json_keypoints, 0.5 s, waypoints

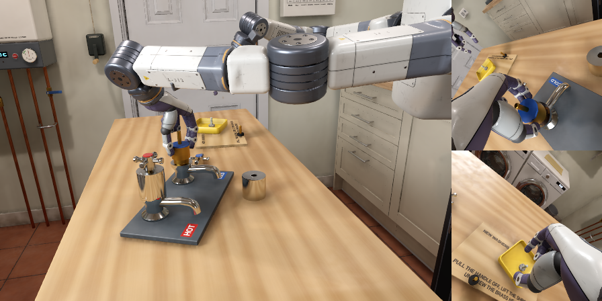R 611 -207 152, 0 0 -100, 96 29 0, 25, tips 15 19 125, 15 74 125, 7 44 74, -10 41 66, -22 39 59. L 650 180 99, 0 0 -100, 44 90 0, 43, tips 15 -17 124, 24 -75 126, 7 -75 126, -10 -41 66, -21 -39 60. Base. Camera 412 912 368, 17 -92 -35, -99 -16 -4
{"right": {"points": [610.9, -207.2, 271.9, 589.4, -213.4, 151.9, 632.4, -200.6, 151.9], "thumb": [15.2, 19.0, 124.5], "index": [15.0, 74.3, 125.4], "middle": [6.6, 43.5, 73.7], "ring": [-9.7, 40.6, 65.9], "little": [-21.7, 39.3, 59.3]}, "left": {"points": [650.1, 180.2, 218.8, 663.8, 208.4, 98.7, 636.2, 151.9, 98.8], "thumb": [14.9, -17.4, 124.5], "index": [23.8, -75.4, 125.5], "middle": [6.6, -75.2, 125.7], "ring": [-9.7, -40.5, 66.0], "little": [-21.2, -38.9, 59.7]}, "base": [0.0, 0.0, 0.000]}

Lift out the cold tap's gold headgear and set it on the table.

{"right": {"points": [610.9, -207.0, 272.0, 589.2, -213.3, 152.0, 632.5, -200.4, 152.0], "thumb": [15.3, 19.2, 124.5], "index": [14.9, 74.4, 126.0], "middle": [6.6, 43.6, 73.5], "ring": [-9.7, 40.7, 66.1], "little": [-21.3, 39.2, 58.7]}, "left": {"points": [650.7, 181.0, 218.9, 653.2, 201.3, 98.8, 647.8, 160.3, 98.9], "thumb": [16.6, -35.7, 120.6], "index": [23.0, -65.2, 123.7], "middle": [5.7, -63.7, 123.0], "ring": [-9.7, -40.5, 63.0], "little": [-21.2, -38.9, 56.7]}, "base": [0.0, 0.1, 0.000]}
